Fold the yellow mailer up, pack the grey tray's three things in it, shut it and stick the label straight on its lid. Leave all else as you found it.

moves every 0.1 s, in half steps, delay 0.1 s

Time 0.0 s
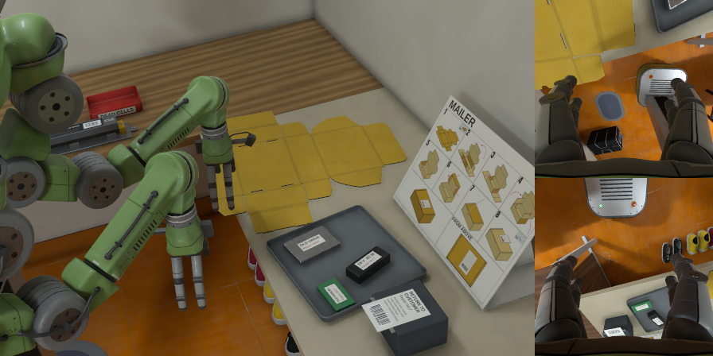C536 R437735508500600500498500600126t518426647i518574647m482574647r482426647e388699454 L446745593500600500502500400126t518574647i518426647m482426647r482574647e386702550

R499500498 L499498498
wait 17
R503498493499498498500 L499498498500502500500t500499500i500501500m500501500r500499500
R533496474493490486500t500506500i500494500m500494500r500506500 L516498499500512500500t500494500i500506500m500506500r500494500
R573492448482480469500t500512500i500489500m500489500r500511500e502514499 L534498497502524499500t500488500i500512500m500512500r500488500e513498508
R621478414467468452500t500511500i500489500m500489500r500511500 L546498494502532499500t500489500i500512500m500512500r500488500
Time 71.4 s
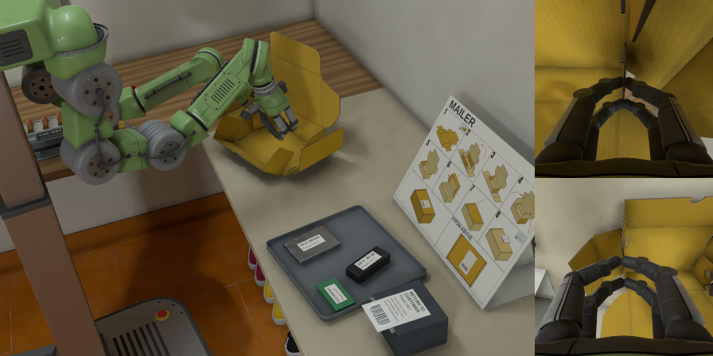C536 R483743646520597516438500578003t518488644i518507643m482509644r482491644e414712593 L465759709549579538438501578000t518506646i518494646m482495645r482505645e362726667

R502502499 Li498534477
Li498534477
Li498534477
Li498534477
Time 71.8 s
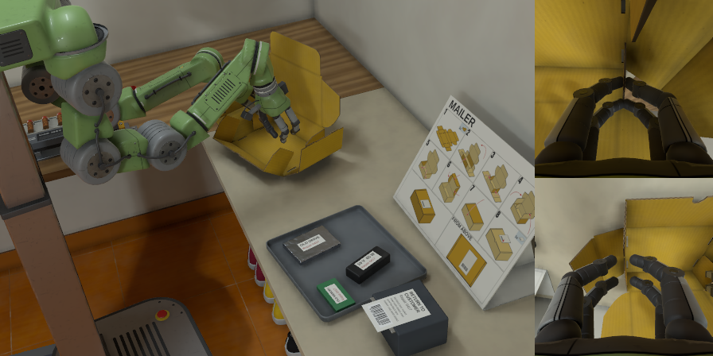C536 R483744646520597516438500578017t518483646i518516646m482517646r482483646e414712593 L465759709549579538438501578000t518506646i518494646m482495645r482505645e362726667

Li498534477
R496502501508500490500 Li498534477
R492506498520500475500 Li498534477
R488508493529500464500 Li498534477
R489506490533500459500 Li498534477
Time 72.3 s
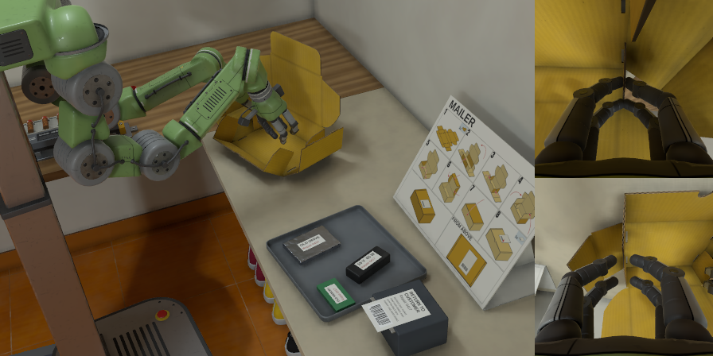C536 R483745646531592525438500578017t518483646i518516646m482517646r482483646e409716589 L465759709549579538438501578000t518506646i518494646m482495645r482505645e362726667

R489508490532500458500 Li498534477
R488510493532500458500 Li498534477
R490510495533500459500 Li498534477
R492512495531500460500 Li498534477
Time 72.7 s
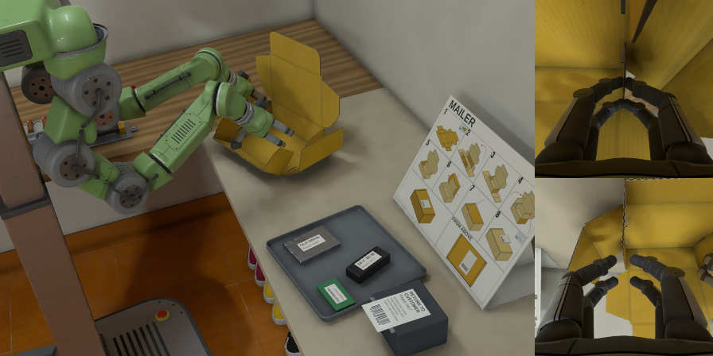C536 R481746645558567546438500578017t518483646i518516646m482517646r482483646e387729572 L465759709549579538438501578000t518506646i518494646m482495645r482505645e362726667

R494522494524500468500 Li498534477
R495538496 Li498534477
R499538498504500495500t500504500i500496500m500496500r500504500 Li498534477
Li498534477
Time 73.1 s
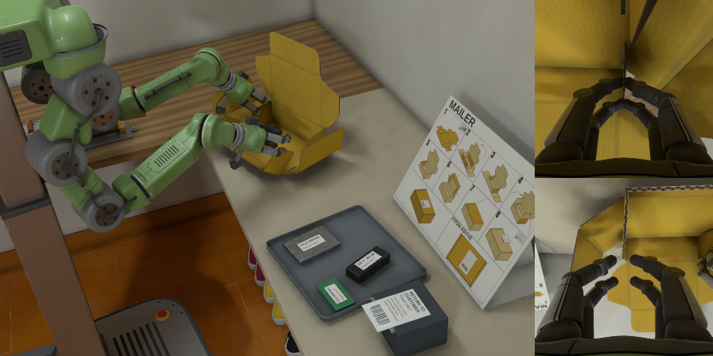C536 R480751644566553553438500578017t518484646i518516646m482516646r482484646e378731566 L465760709549579538438501578000t518506646i518494646m482495645r482505645e362726667

R501506502t500504500i500496500m500496500r500504500 Li498534477
Rt500504500i500496500m500496500r500504500 Li498534477
Rt500504500i500496500m500496500r500504500 Li498534477
Rt500504500i500496500m500496500r500504500 Li498534477
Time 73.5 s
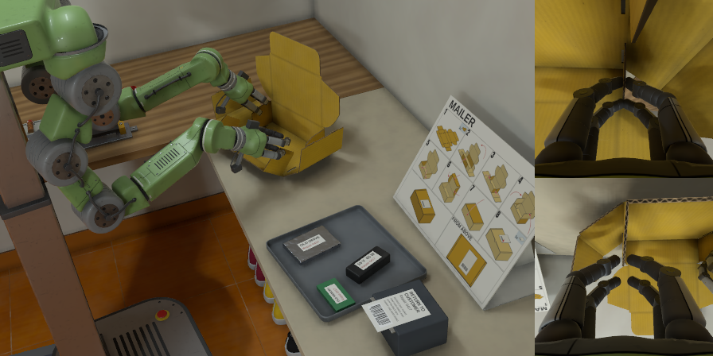C536 R480752644567552553438500578007t518489646i518512646m482512646r482488646e378731566 L465760709549579538438501578000t518506646i518494646m482495645r482505645e362726667

Rt500504500i500496500m500495500r500505500 Li498534477
Rt500504500i500496500m500495500r500505500 Li498534477
Rt500500501i500495500m500495500r500505500 Li498534477
Rt500504498i500493497m500494497r500506497 Li498534477
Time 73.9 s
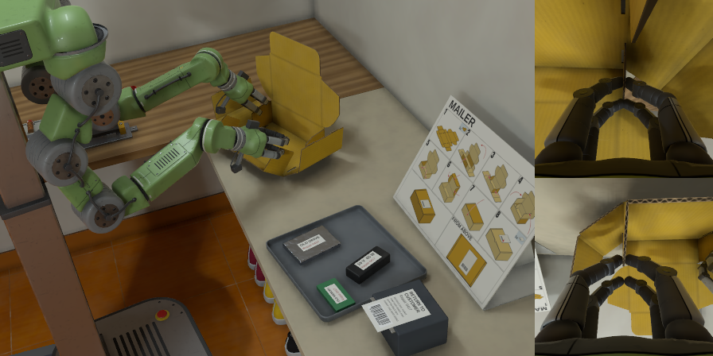C536 R480752644567553553438500578001t518492647i518508647m482507647r482493647e378731566 L465760709549579538438501578000t518506646i518494646m482495645r482505645e362726667

Rt500513492i500480489m500482489r500518489 Li498534477
Rt500523486i500470480m500471480r500529480 Li497534477
R503500505498500504500t500524486i500469479m500469479r500531479 Li497534477
R511498510492500513500t500523487e531504523 Li497534477
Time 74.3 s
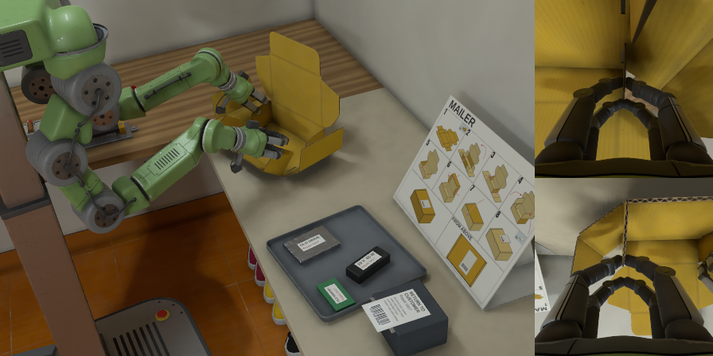C536 R481752644566554553438500578000t518493646i518506646m482505645r482495645e378731566 L465760709549579538438501578000t518506646i518494646m482495645r482505645e362726667

R522500519483500521500e556502542 Li497534477
R532504527476500530500t500522487 Li497534477
R535508532471498536500 Li497534477
R534512530470498539500 Li497534477
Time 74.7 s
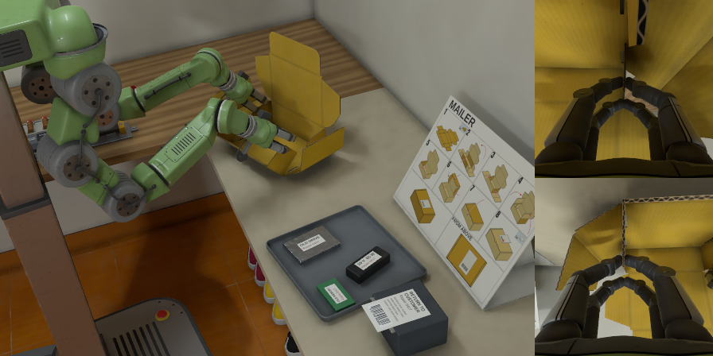C536 R485753648556570545438500578000t518494645i518506646m482505645r482495645e389731574 L465760709549578538438501578000t518506646i518494646m482495645r482505645e362726667

R527510523476500530500 Li497534477
R514506510488500515500 Li497534477
Li497534477
Li497534477
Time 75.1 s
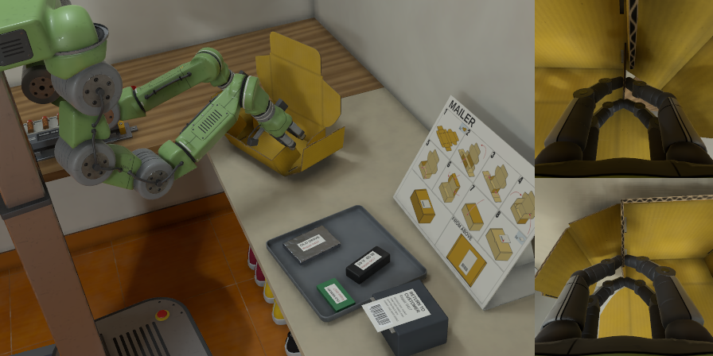C536 R489755652542584535437499578000t518494645i518506646m482505645r482495645e404726586 L465760709549579538438501578000t518506646i518494646m482495645r482505645e362726667

Li497534477
Li497534477
R505504504501500497500e496490498 Li497534477e497488499
R514510510505498492500 Li497534477
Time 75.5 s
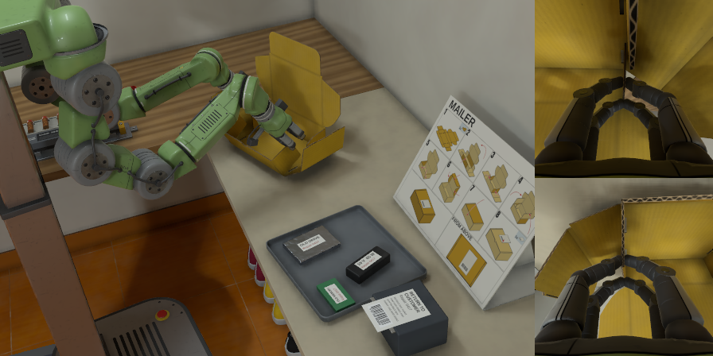C536 R489755652543583535437500578000t518494645i518506646m482505645r482495645e404726586 L465760709549579538438501578000t518506646i518494646m482495645r482505645e362726667

R520516516510496489500 Lt501477486i497534477
R520522516511498488500 Li497534477
R519526514510500486500 Li497534477
R515528512508500487500 Li497534477
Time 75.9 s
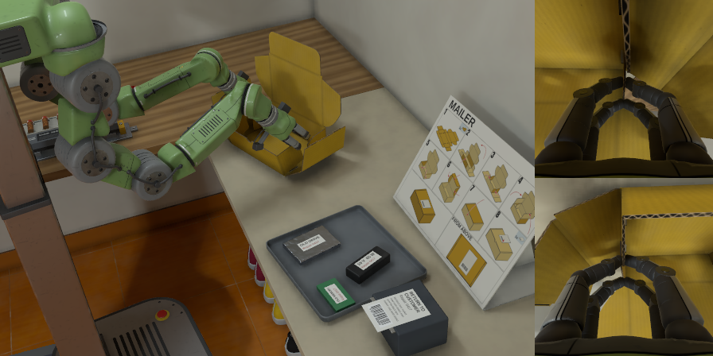C536 R494758655549577541436500577000t518494645i518506645m482505645r482495645e403727585 L465760709549579538438501578000t518506646i518494646m482495645r482505645e361724667

R510524508506500491500 Li497534477
R505514504 Li497534477
Li497534477
Li497534477
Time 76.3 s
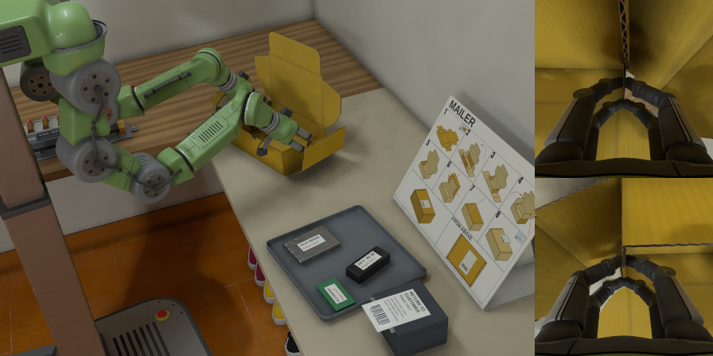C536 R496760657552574543436500577000t518494645i518506645m482505645r482495645e403728584 L465760709549579538438501578000t518506646i518494646m482495645r482505645e361724667

R499506498 Li497534477
R501506497498500504500t500519490i500473484m500474484r500526484 Lt501480489i497531482m500527483r500473484
R505508497494500509500t500517491i500476486m500476486r500524486 Lt501482490i496528484m500524485r500476486
R508508497488500515500t500516492i500478488m500478488r500522488 Lt501483491i496526485m500522487r500478487
R506508498485500517500t500515493i500479489m500480489r500520489 Lt501484492i496525487m500521488r500479489
R506508501483500521500t500514493i500480489m500481489r500519489 Lt501485492i496523487m500520488r500481489
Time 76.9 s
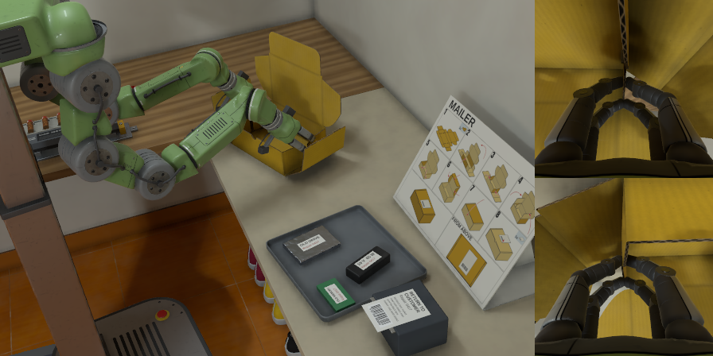C536 R496760656547579540436499577000t518493646i518506646m482505645r482495645e406726587 L465760709549579538438501578000t518506646i518494647m482495645r482505645e361724667

R504508502481500522500t500513493m500482490r500518490 Lt501485493i496523488m500519489r500481490
R503510501485500517500t500513494i500481490 Lt501486493i496522488m500519490r500482490
R502512499m500482491r500518491 Li496522489m500518490
Rt500512494m500483491r500517491 Lt500493497i498511495m500510496r500491496
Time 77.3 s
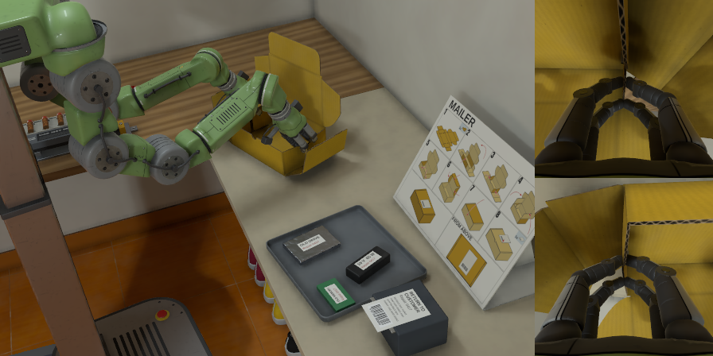C536 R497761657535589529436500577000t518494646i518507646m482505645r482495645e415721593 L465760709549579538438501578000t519507646i518494647m482495646r482505645e361724667

Lt500499500i500501500m500501500r500499500
Ri500482491 Lt500501500i500499500m500499500r500501500
Lt500502500i500499500m500499500r500501500
Rm500484492r500516492 Lt500502499i500499499m500498499r500502499
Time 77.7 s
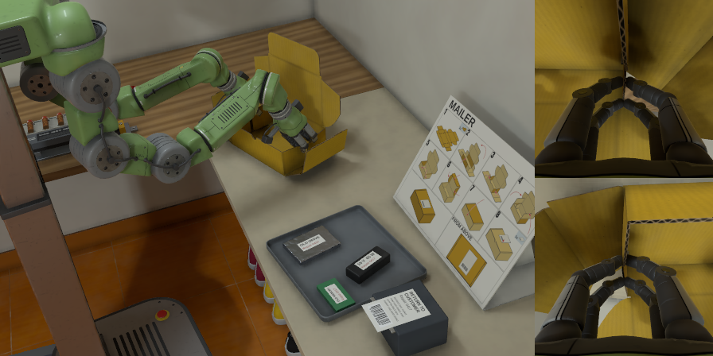C536 R497761657535589529436500577000t518494646i518507646m482504645r482496644e415721593 L465760709548579538438501578000t518508647i518492647m482493646r482507646e361724667

Lt500502499i500498499m500498499r500502499
Lt500506500i500492500m500492500r500505500
Li500493500m500491501r500506501
Lt500504501i500495500m500493501
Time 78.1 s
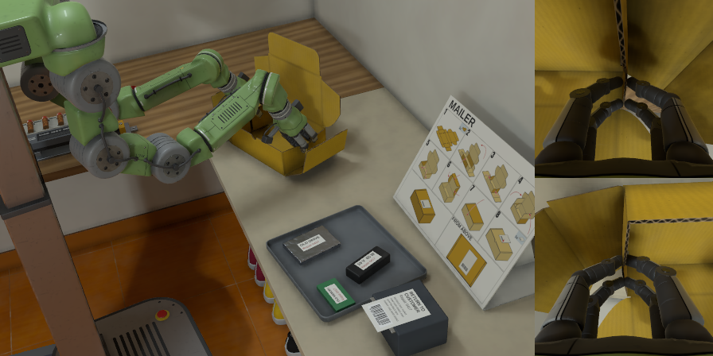C536 R497761657535589529436500577000t518494646i518507646m482505645r482495645e415721593 L465761709548579538438500578005t518511646i518490646m482491645r482509645e361724667

Lt500501500m500497501
L500492500496494501500t500505500i500495500m500495500r500507500
L499480498487482499500t500510500i500489500m500490500r500512500
L499470498480472499500t500515500i500484500m500485500r500517500
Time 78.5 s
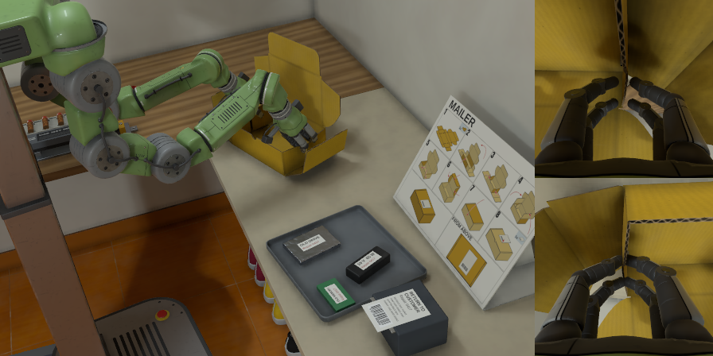C536 R497761657535589529436500577000t518494646i518507646m482505645r482495645e415721593 L465761709548579538437501577015t518516646i518484646m482484647r482515646e362724667

L496470498477468501500t500514500i500486500m500486500r500515500
L496468501477468501500
L494470499477468501500t500504500
L492470495478468500500i500498500
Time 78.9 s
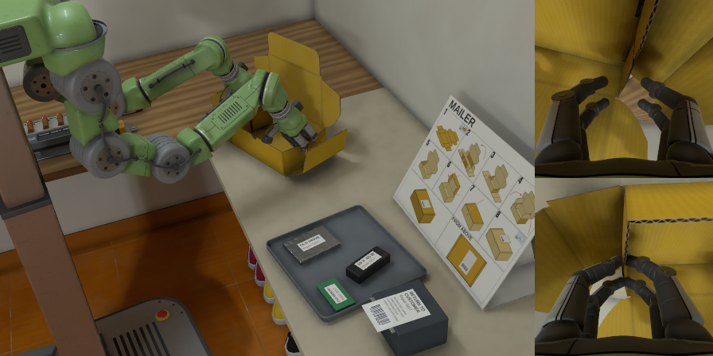C536 R497761657535589529436500577000t518494646i518507646m482505645r482495645e415721593 L464753709539585534420514558048t518533647i518468646m482468647r482532646e368719669

L488474496478468500500
L485476495476468499500
L484476494476468499500
L481476493477468501500
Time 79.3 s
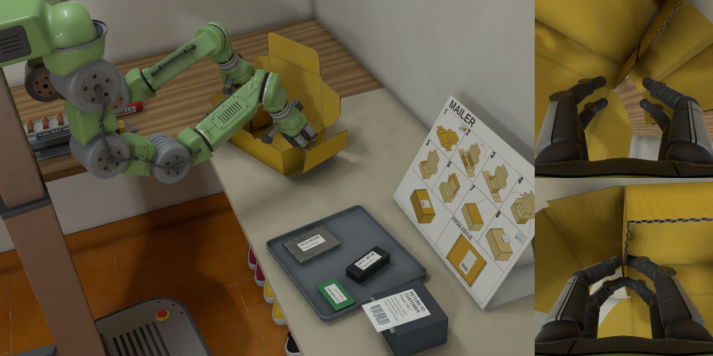C536 R497761657535589529436500577000t518494646i518507646m482505645r482495645e415721593 L461748708533590527409523534050t518533647i518467646m482467646r482533646e371714670

L480476494478470500500
L481478496478470500500
L480480499477468501500
L479478504474464500500
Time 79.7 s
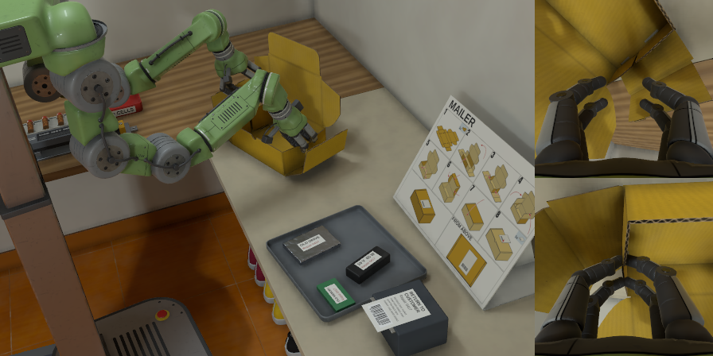C536 R497761657535589529436500577000t518494646i518507646m482505645r482495645e415721593 L457743707528594519404527509050t518533647i518467646m482467646r482533646e371709671

L475476509468458499500
L470476520461448499500e503476522
L465476535454436499500e505482533
L465482545450426499500e503486538
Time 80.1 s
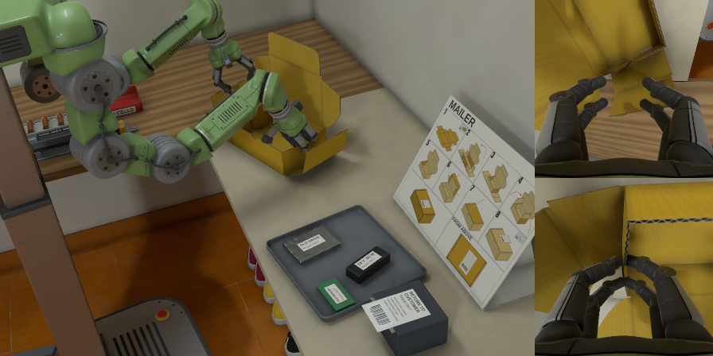C536 R497761657535589529436500577000t518494646i518507646m482505645r482495645e415721593 L451739709525597504408525469050t518533647i518467646m482467646r482533646e371704676

Re500502500 L467492545449422502500e501486538
Re500506500 L471506543450422504500e496488534
L475512542453420504500e492496532
L475516542456420505500
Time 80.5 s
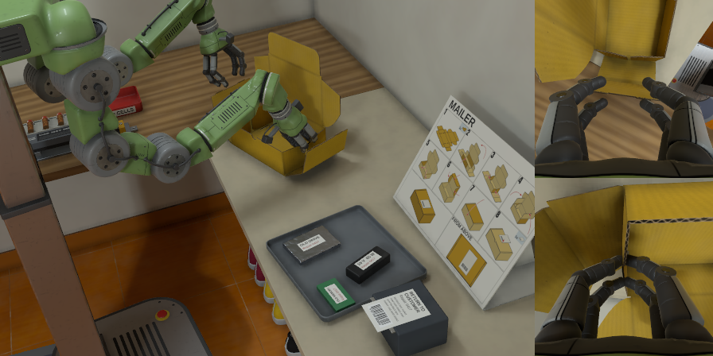C536 R497761657535589529436500577000t518494646i518507646m482505645r482495645e415721593 L444738718528594482441502419050t518533647i518467646m482467646r482533646e370702683

L475522542454420506500
L475524542454418506500
L478526540456418505500e478506514
L479526537456420505500e478518510
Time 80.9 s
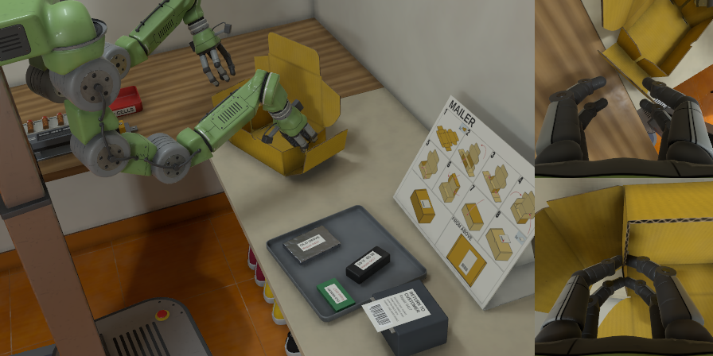C536 R497761657535589529436500577000t518494646i518507646m482505645r482495645e415721593 L439742727538588470497469405050t518533647i518467646m482467646r482533646e366701688

L478526536456420505500e477518505
L483518528466438506500e481510500
L492510513483468504500
L498502501
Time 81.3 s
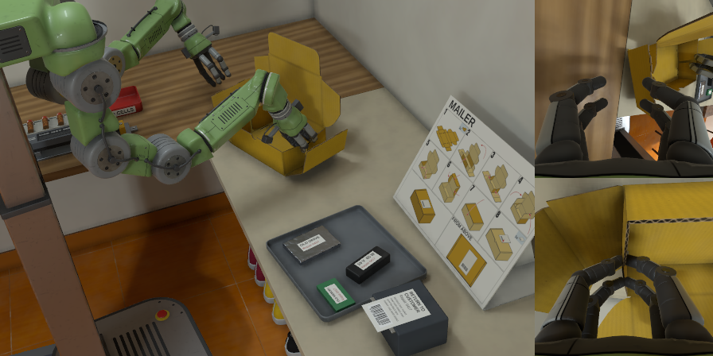C536 R497761657535589529436500577000t518494646i518507646m482505645r482495645e415722593 L436746734551580469541445427050t518533647i518467646m482467646r482533646e363704689

L501500497502500499500
hold
hold
L513538480495502496500
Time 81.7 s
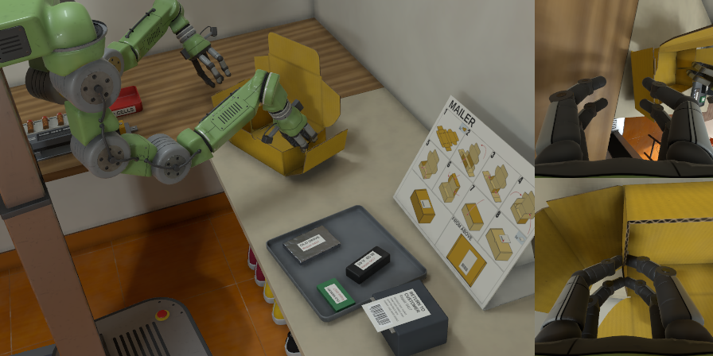C536 R497761657535589529436500577000t518494646i518507646m482505645r482495645e415722593 L436747734551580469542445428050t518533647i518467646m482467646r482533646e363704688

L526570459493504493500
L536544445498502497500
L542494444505498504500
L546468442510496508500
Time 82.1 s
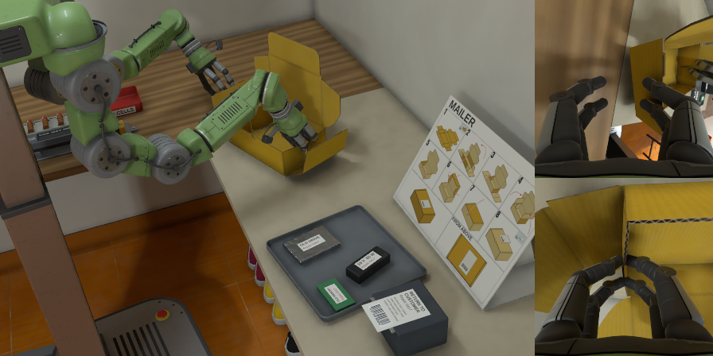C536 R497761657536589529436500577000t518494646i518507646m482505645r482496644e415722593 L440756727553578466540442429050t518533647i518467646m482467646r482533646e363708685

L547466441510496508500r500500501
L549472440513496508500
L549482440514496510500
L551494438513496508500
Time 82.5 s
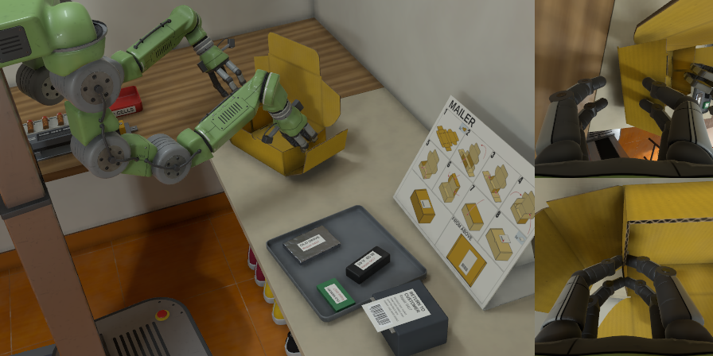C536 R497761657536589529436500577000t518494646i518507646m482506645r482496644e415722593 L451749714548584476546452425050t518533647i518467646m482467646r482532647e365706678

L549506440509498503500
Re500500500 L535514455512498500500e502518482
L520522472513498498500r500502500
L510530482515496497500
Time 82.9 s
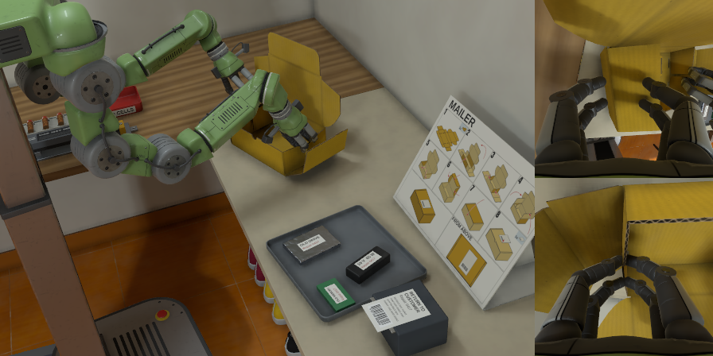C536 R497761657535589529436500577000t518494646i518507646m482506645r482496644e415722593 L460751703546587484549460422050t518533647i518467646m482467646r482532647e366709674

L507534488518496495500r500502500
L507540496523494495500
L510542501527492494500t500497500i500502500m500502500r500498500
L512538504536488496500t500494499i500508499m500508499r500491499
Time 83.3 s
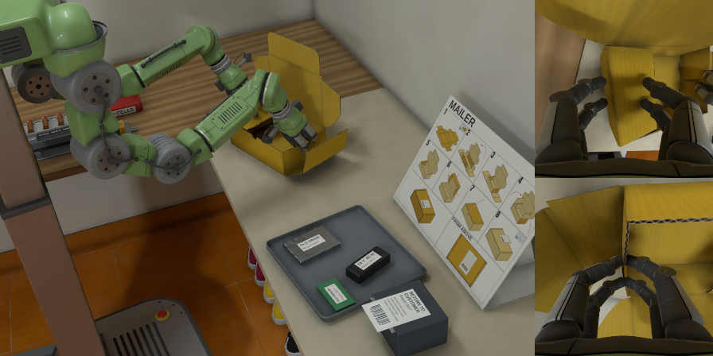C536 R497761657535589529436500577000t518494646i518507646m482506645r482496644e415722593 L462758702549587498551470419050t518533647i518467646m482467646r482534647e362713670

L513530506542484499500t500494499i500509499m500509499r500489499
L512524507542482499500
L511520510540482495500t500495499i500508498m500508498r500491498
Ri499482490 L508516509532488491500t500494499i500509498m500508498r500490498
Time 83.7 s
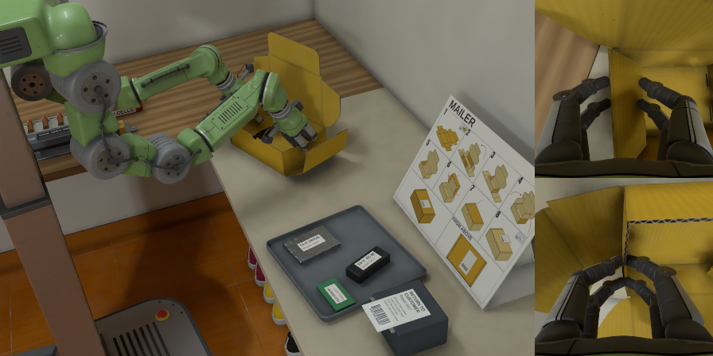C536 R497761657535589529436500577000t518494646i518507646m482506645r482496644e415722593 L465764704548583528560492420037t518527646i518474646m482475646r482527646e360717666

Ri499482490 L505512508524492489500t500493499i500509498m500509498r500490498
Ri499482490 L501510509515496490500t500493499i500509498m500509498r500490498
Ri499482491m500484492 L499510510510498489500t500493499i500510498m500510498r500489498
Ri499482491 L498508508508500490500i500510498m500510498r500488497
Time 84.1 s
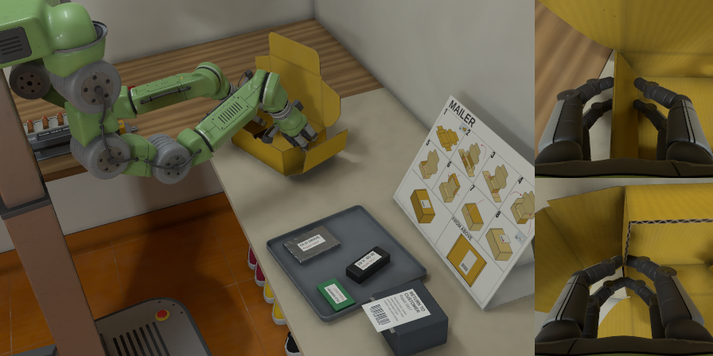C536 R497761657536589529436500577000t518494646i518507646m482505645r482496644e415722593 L466766706552574543563500423022t518519644i518481644m482481644r482522645e357720665

Rt501511495i499482491 L497508507509500492500t500496499i500510498m500510498r500487497
Ri499482491 L497508507507500493500t500497499i500510497m500510497r500486496
Ri499482491 L497508507506500494500t500497499i500510496m500510497r500484496
Ri499481491 L495506508506498494500t500497499i500511495m500511496r500483495
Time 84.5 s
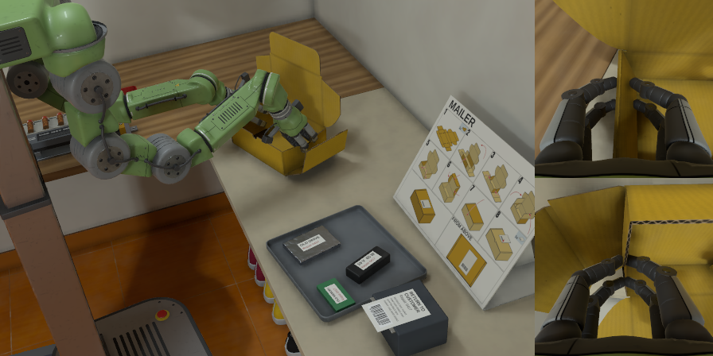C536 R497761657535589529436500577000t519494646i518507646m482506646r482496644e415722593 L465766707557568546563500422012t518514643i518485644m482485644r482521645e354722664

Ri499481491 L495506508t500497498i500511495m500511496r500482494
Ri499482491 L502506511505496497500t500496498i500511495m500511496r500481494
Ri499481491 L508506512505494497500t500495498i500511495m500511496r500480493
Ri499481491 Lt500494497m500512495r500479492
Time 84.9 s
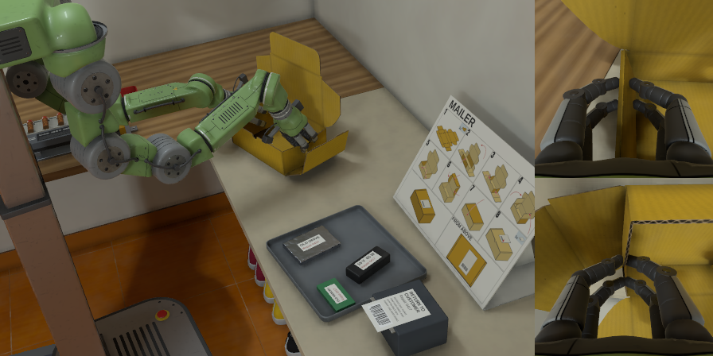C536 R497761657535589530436500577000t519494646i518507646m482506646r482496645e415722593 L465766708558565549564500423009t518514643i518488643m482487643r482520644e354723664

L502506506t500493497i500512494m500513494r500479492
Lt500492497i500513494m500515494r500479492
Lt500492496i500514493m500516493r500478491
Lt500491496i500515493m500517493r500477491
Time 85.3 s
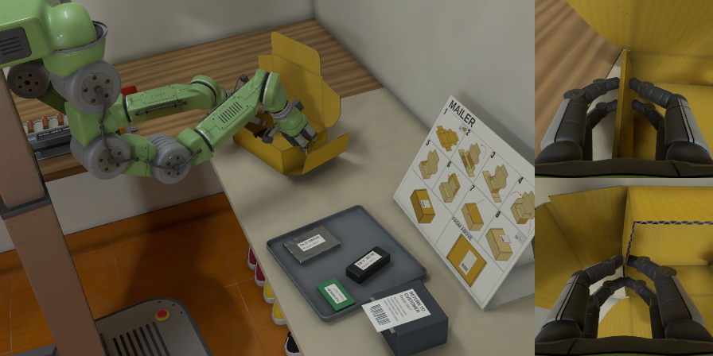C536 R497761657535589529436500577000t519494646i518507646m482506646r482496645e415722593 L466767708558564550565500424008t518513643i518489643m482488642r482519644e354723664

Lt500490495i500516492m500518492r500476490
L498506504i500517491m500519491r500475490
Lt500489495i500518491m500520491r500475489
Lt500488494i500519490m500521490r500474488
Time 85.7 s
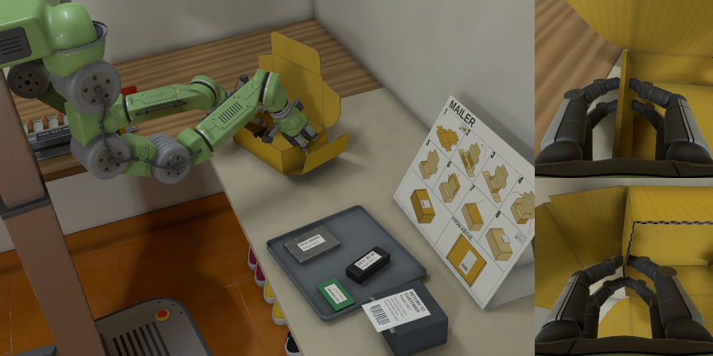C536 R497761657535589529436500577000t519494646i518507646m482506646r482496645e415722593 L466767709558564550565500424007t518513643i518489643m482488642r482518644e354723664

L499506503t500487494i500520490r500473488
Lt500486493i500520489m500522489r500472487
Li500521488m500523488r500472486
Lt500485492i500522487m500524487r500471485
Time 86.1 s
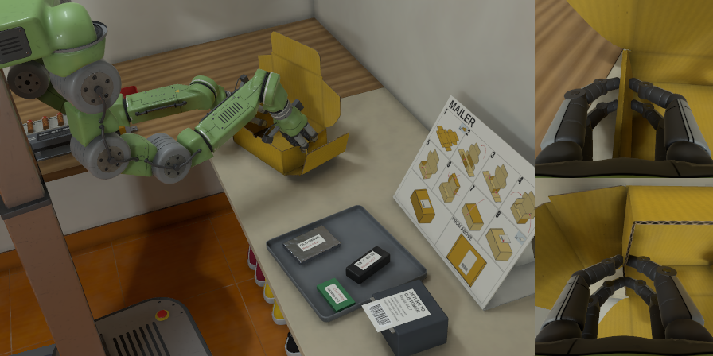C536 R497761657535589529436500577000t519494646i518507646m482506646r482496645e415722593 L466767709558564550565501424006t518512642i518490643m482488642r482517644e354723664

Lr500471486
Li500522488
Lm500524488r500472486
hold
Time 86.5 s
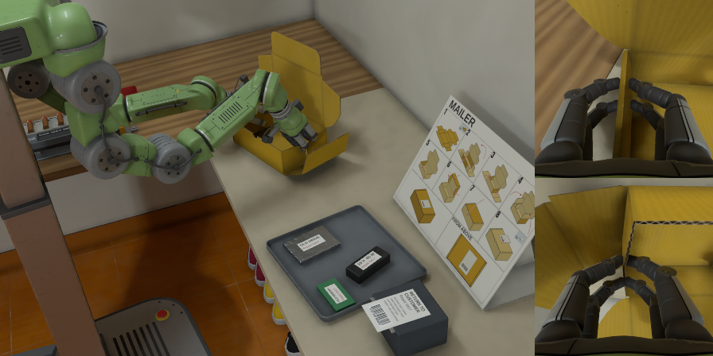C536 R497761657535589529436500577000t519494646i518507646m482506646r482496645e415722593 L466767709558564550565501424006t518512642i518490642m482489642r482516643e354723664

L499506503498502501500
L498506504498508501500
L499510506500510500500
L502514506
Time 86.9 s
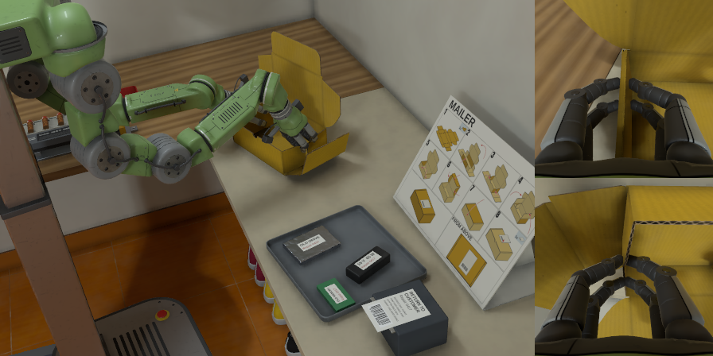C536 R497761657535589529436500577000t519494646i518507646m482506646r482496645e415722593 L466767709561564547561501421006t518512642i518490642m482490641r482516644e353723664

L503520505m500522489
L503528508498500501500
L503534508
L501542509t500487493i500522488r500473485
